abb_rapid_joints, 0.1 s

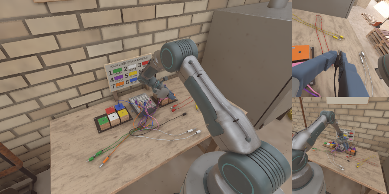R joints 5 56 80 -41 79 -45, 568 -208 146, -45 -61 -65, -85 52 10, 11. Torso joints 283. Base. Camera 45 324 760, 66 -40 -64, -54 -84 -3
MoveAbsJ [5.0,56.2,79.7,-41.3,78.8,-44.7], vmax, fine, tool0;
g_MoveTo 11.2;
Set_torso [282.6];
Set_base [0.0,0.0,0.0];

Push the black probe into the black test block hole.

MoveAbsJ [9.4,54.5,72.0,-29.0,79.0,-55.0], vmax, fine, tool0;
g_MoveTo 0.0;
